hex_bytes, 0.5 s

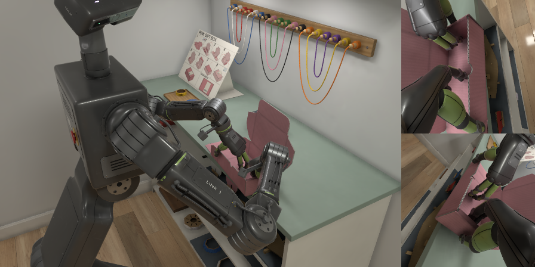R 192 768 953, 22 97 9, -38 0 93, 6, tips 16 32 124, 22 53 123, 6 53 123, -10 43 53, -22 42 51. L 92 761 1079, -12 94 33, -83 -27 48, 96, tips 15 8 123, 23 -101 125, 6 -106 125, -10 -40 66, -22 -39 60. Base. Camera 1614, -1 51 86, 100 2 0

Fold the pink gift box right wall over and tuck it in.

7A28066D9800800800FF78329237227E67587B27F576A7A48008008008008008007EC7EF80E800800800253800800800800800800800800800800800800800800800800802803
